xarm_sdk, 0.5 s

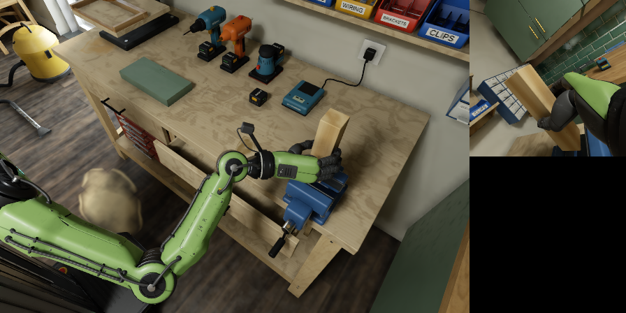R 606 -609 1145, 95 -17 -24, -13 -97 20, 39, tips 15 17 125, 21 73 125, 4 71 125, -12 69 122. Camera 163 -702 1651, 47 38 -80, 63 -78 -1
arm.set_servo_cartesian([605.8, -608.6, 1145.1, 140.8, -71.8, 30.5])
arm.set_gripper_position(349)
arm.move_thumb(15.1, 17.3, 124.5)
arm.move_index(20.9, 72.6, 125.1)
arm.move_middle(4.1, 70.8, 125.4)
arm.move_ring(-12.4, 69.3, 121.7)

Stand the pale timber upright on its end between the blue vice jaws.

arm.set_servo_cartesian([604.4, -613.2, 1130.7, 141.1, -71.0, 30.5])
arm.set_gripper_position(218)
arm.move_thumb(18.1, 60.4, 108.5)
arm.move_index(20.1, 48.0, 117.6)
arm.move_middle(4.8, 58.2, 121.4)
arm.move_ring(-11.9, 63.9, 120.3)
